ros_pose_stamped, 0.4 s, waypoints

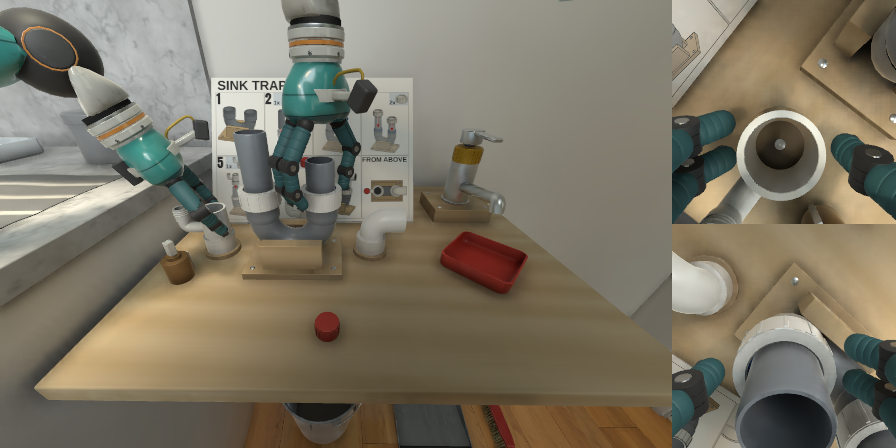R 512 24 128, 0 0 -100, -70 72 0, 69, tips 0 -44 145, 12 43 147, -12 43 147. L 537 203 65, 23 -34 -91, -82 -57 1, 55, tips 0 36 145, 12 -36 146, -12 -36 146. Base. Head 1 31. Camera 198 1 256, 86 1 -51, 1 -100 0
right_pose: {position: {x: 0.5122, y: 0.0239, z: 0.1281}, orientation: {x: 0.375, y: -0.927, z: 0.001, w: 0.002}}
right_gripper: {position: 0.0692}
right_thumb: {thumb_x: 0.0000, thumb_y: -0.0436, thumb_z: 0.1452}
right_index: {index_x: 0.0115, index_y: 0.0425, index_z: 0.1465}
right_middle: {middle_x: -0.0115, middle_y: 0.0427, middle_z: 0.1467}
left_pose: {position: {x: 0.5367, y: 0.2032, z: 0.0651}, orientation: {x: 0.867, y: -0.450, z: 0.185, w: 0.102}}
left_gripper: {position: 0.0550}
left_thumb: {thumb_x: 0.0000, thumb_y: 0.0363, thumb_z: 0.1451}
left_index: {index_x: 0.0115, index_y: -0.0359, index_z: 0.1464}
left_middle: {middle_x: -0.0115, middle_y: -0.0356, middle_z: 0.1463}
base: {forward: 0.0000, left: 0.0000, turn_left: 0.000}
head: {pan: 0.009, tilt: 0.535}

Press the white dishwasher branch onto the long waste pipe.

right_pose: {position: {x: 0.5124, y: 0.0240, z: 0.1814}, orientation: {x: 0.407, y: -0.914, z: -0.004, w: -0.002}}
right_gripper: {position: 0.0704}
right_thumb: {thumb_x: 0.0000, thumb_y: -0.0438, thumb_z: 0.1452}
right_index: {index_x: 0.0115, index_y: 0.0430, index_z: 0.1465}
right_middle: {middle_x: -0.0115, middle_y: 0.0432, middle_z: 0.1467}
left_pose: {position: {x: 0.5367, y: 0.2032, z: 0.0657}, orientation: {x: 0.867, y: -0.450, z: 0.185, w: 0.102}}
left_gripper: {position: 0.0205}
left_thumb: {thumb_x: 0.0000, thumb_y: 0.0224, thumb_z: 0.1452}
left_index: {index_x: 0.0115, index_y: -0.0221, index_z: 0.1464}
left_middle: {middle_x: -0.0115, middle_y: -0.0218, middle_z: 0.1464}
base: {forward: 0.0000, left: -0.0001, turn_left: 0.000}
head: {pan: 0.008, tilt: 0.535}
